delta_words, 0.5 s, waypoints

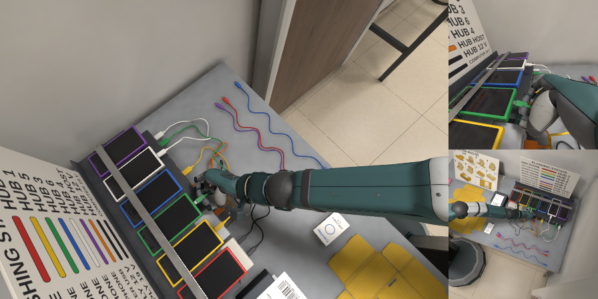R -92 609 62, -57 68 -46, -52 13 84, 0, tips 15 37 106, 18 58 108, 7 45 63. Base. Camera 719, -5 95 31, 100 5 0

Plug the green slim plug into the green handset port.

R left 4 up 4 near 3 tipaway 0 close 1t505518490i504481487m500500499 B500500500
